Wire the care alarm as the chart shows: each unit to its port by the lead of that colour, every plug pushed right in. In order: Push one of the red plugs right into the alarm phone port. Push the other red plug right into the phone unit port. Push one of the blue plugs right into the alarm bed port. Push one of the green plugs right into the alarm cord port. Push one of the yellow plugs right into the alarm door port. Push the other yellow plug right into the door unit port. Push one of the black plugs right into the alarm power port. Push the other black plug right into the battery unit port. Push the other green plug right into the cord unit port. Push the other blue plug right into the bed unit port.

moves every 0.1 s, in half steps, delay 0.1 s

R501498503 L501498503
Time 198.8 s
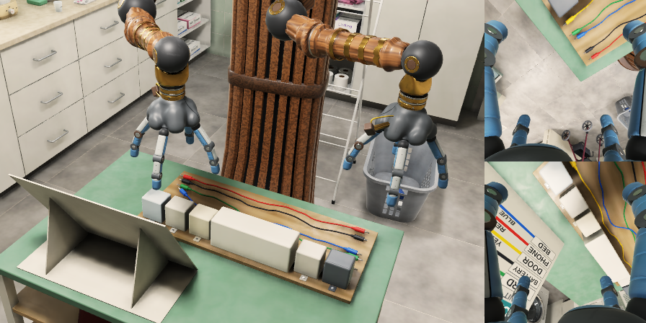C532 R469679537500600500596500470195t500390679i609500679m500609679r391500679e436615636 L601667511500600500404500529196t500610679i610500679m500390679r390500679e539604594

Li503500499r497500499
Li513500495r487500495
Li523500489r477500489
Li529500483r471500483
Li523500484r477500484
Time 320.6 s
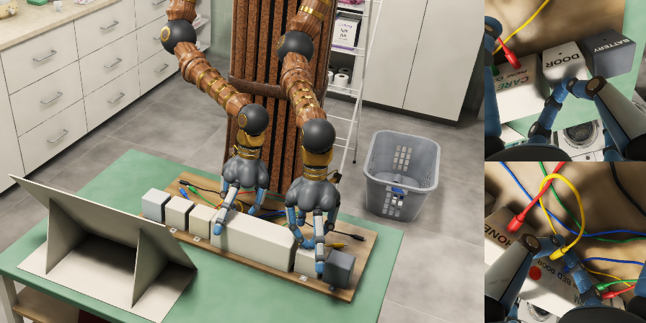C532 R513729545491598482590500456009t500486680i640500660m493515681r360500661e464638643 L556717504502598478600499506000t500506678i616500677m499494678r384500677e551636623

Rt500496500i501500500m501504500r499500500
Rt500493499i502500500m504507499r498500499
Rt500495499i501500500m505505498r499500500
Ri502500499m505503499r499500500
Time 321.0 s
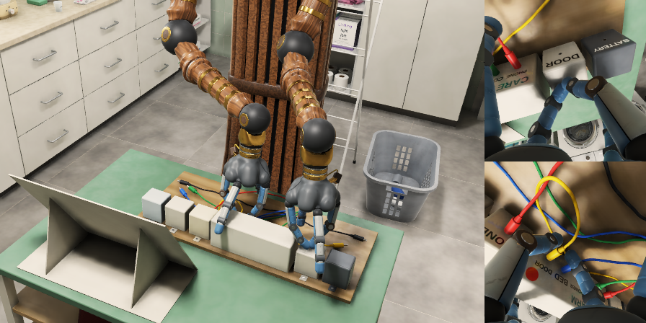C532 R514729546491598482590500456019t500480680i642500660m495519680r358500660e464638644 L556717504502598478600499506000t500506678i616500677m499494678r384500677e551636623

Ri503500498m503500499r499500500
R499498502501500498500t500501500r498500499
R497496501501502498500i502500499m501499500r497500498
Rm501500500
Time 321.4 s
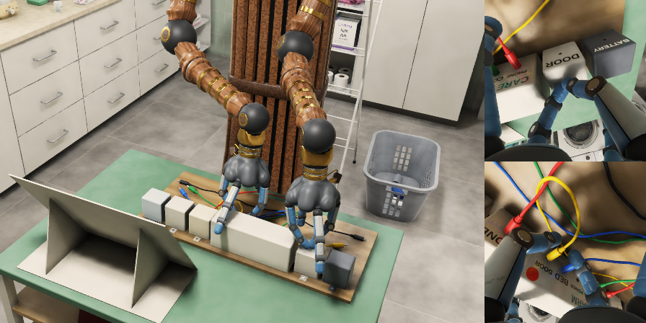C532 R513728546492598482590500456021t500480679i645500658m499520679r356500659e464638644 L556717504502598478600499506000t500506678i616500677m499494678r384500677e551636623

hold
hold
Rt500506500i503500497m500496500r497500497
hold
Rt500506500i503500497m500496500r497500497
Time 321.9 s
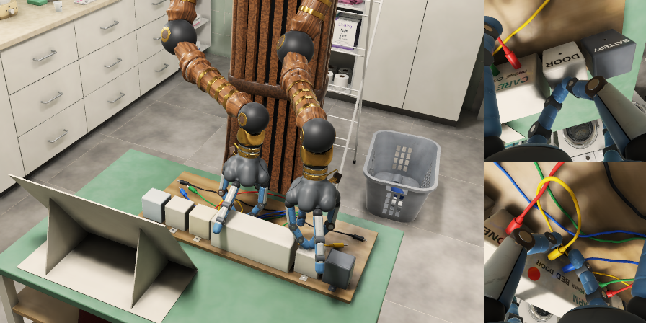C532 R513728546492598482589500455019t500481679i646500657m500520679r354500657e464638644 L556717504502598478600499506000t500506678i616500677m499494678r384500677e551636623

Rt500507499i503500497m500496500
Rt500507498i503500497m500496499
Ri503500497m500496499
Rt500504498i503500497m500496499
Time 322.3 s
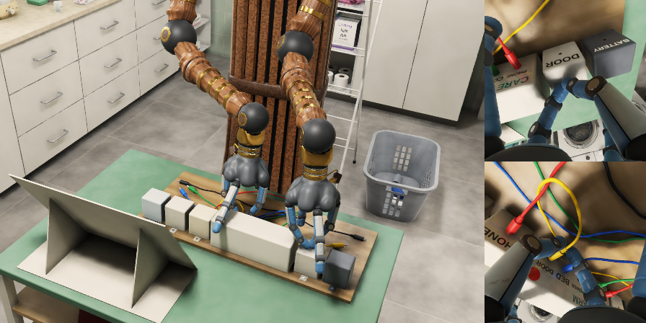C532 R513728546492598482589500455005t500490679i648500656m500515679r351500654e464638644 L556717504502598478600499506000t500506678i616500677m499494678r384500677e551636623

Rt500505497i503500497m500496499
Rt500506497i503500497
Ri503500497m501496499
Rt500506497i503500497
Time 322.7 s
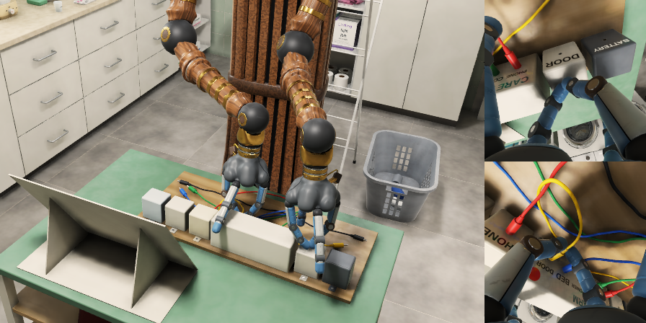C532 R513728546492598482589500455003t500491678i651500653m500514679r351500654e464638644 L556717504502598478600499506000t500506678i616500677m499494678r384500677e551636623

Rt500506497
R500500500i502500498m501495499
R501502498
R499502497499498502500
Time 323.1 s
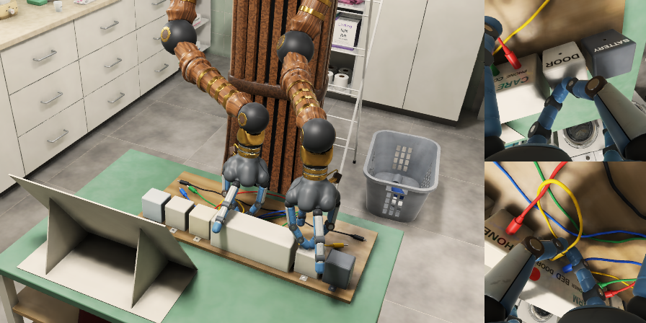C532 R513728546492598482589500455002t500493678i653500650m500515681r351500654e464638644 L556717504502598478600499506000t500506678i616500677m499494678r384500677e551636623

R498500493
R495500490
R494500487
R493500485t500500499
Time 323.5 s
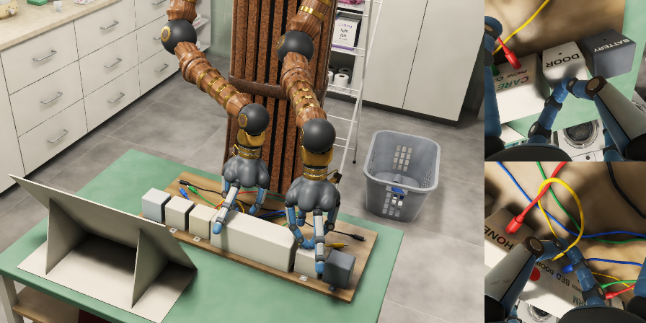C532 R513729545491598483590500456002t500493678i654500649m502515681r351500654e464638643 L556717504502598478600499506000t500506678i616500677m499494678r384500677e551636623

R492498482t500499499
R489498477t500499499
R488498474
R492500482t500506497m496494497
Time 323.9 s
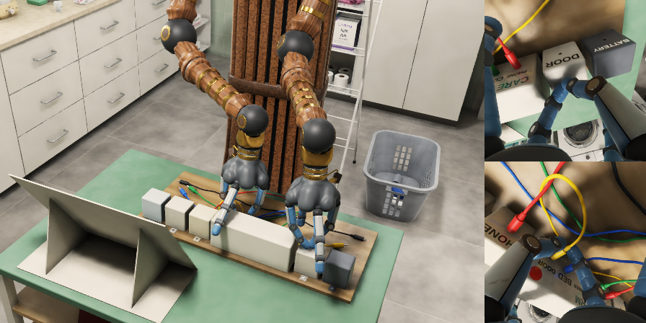C532 R512729543491598483590500456006t500488679i654500649m505514681r351500654e464637641 L556717504502598478600500506000t500506678i616500677m499494678r384500677e551636623

R495498490t500510496
hold
R502496501t500508497
R505496504t500510495
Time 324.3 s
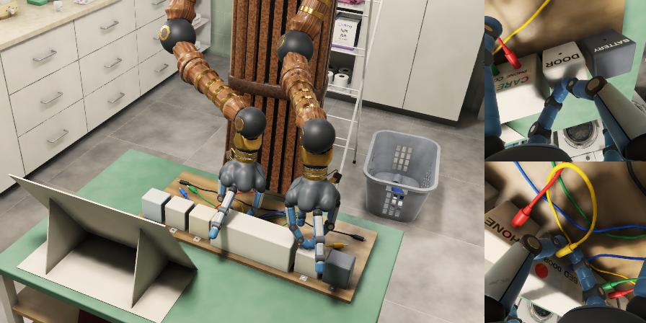C532 R511729541491598483590500456006t500489679i654500649m503515682r351500654e464636639 L556717504502598478600499506000t500506678i616500677m499494678r384500677e551636623

R506498507t500512494
R507498509t500514492
R510498512t500515491
R511498515t500515490
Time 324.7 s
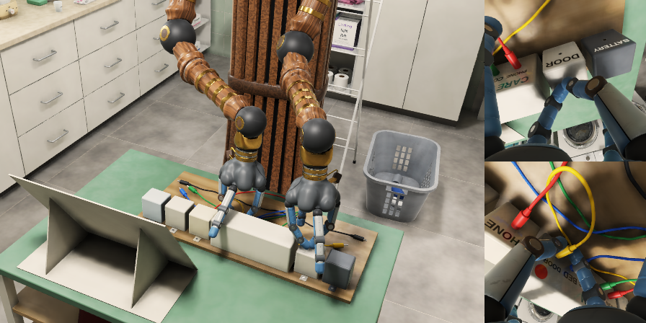C532 R511729542491598482590500456006t500491679i654500649m501516682r351500654e464637641 L556717504502598478600499506000t500506678i616500677m499494678r384500677e551636623

hold
hold
hold
Rt500499500m501495498
Rt500499500m500499500
